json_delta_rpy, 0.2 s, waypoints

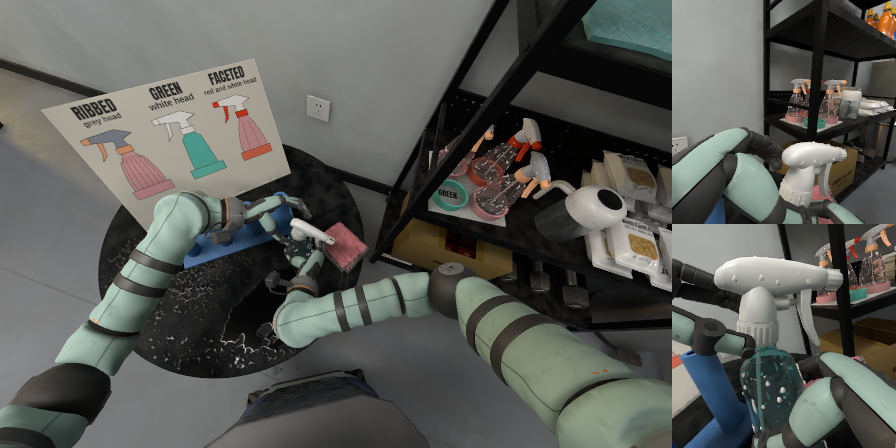R 554 -23 65, 79 36 -50, 41 -91 -1, 50, tips 12 7 105, 17 68 105, 3 72 105. L 555 -22 159, -43 -65 -63, -73 66 -18, 56, tips 13 -5 105, 18 -74 105, 4 -74 105. Base. Head -12 34. Camera 334 -17 636, 41 -17 -90, -17 -98 10

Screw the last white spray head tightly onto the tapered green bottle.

{"right": {"position": {"x": 0.0, "y": -0.1, "z": -0.4}, "rotation": {"roll": -0.1, "pitch": -0.1, "yaw": 0.0}, "grip": 0.43, "thumb": {"thumb_x": -0.6, "thumb_y": 28.0, "thumb_z": -5.0}, "index": {"index_x": -0.4, "index_y": -18.4, "index_z": -3.2}, "middle": {"middle_x": 0.5, "middle_y": -10.4, "middle_z": -1.4}}, "left": {"position": {"x": -1.8, "y": -1.3, "z": -0.9}, "rotation": {"roll": 10.5, "pitch": -7.2, "yaw": -2.2}, "thumb": {"thumb_x": -0.2, "thumb_y": -0.2, "thumb_z": 0.0}, "index": {"index_x": 0.0, "index_y": -0.2, "index_z": 0.0}, "middle": {"middle_x": 0.1, "middle_y": 0.2, "middle_z": 0.6}}}
